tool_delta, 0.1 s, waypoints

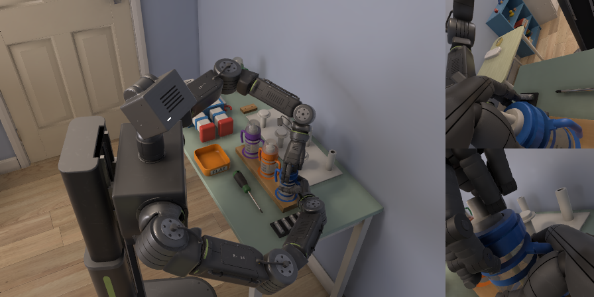R 226 1074 1004, -68 43 60, 66 0 75, 49, tips 16 10 105, 17 70 105, 2 73 105, -11 72 102, -23 68 91. L 225 1014 1005, 0 100 0, 35 0 94, 70, tips 12 0 104, 18 -86 105, 4 -80 105, -9 -35 49, -19 -34 45. Base. Camera 1147, 0 67 74, 100 0 0

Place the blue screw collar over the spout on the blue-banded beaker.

R501500500500500500485t499528494i500488499m501490499r501495500l500498500 L501499500500500500510t501506500i501500500m502493499r500501502l501500502 B500500500
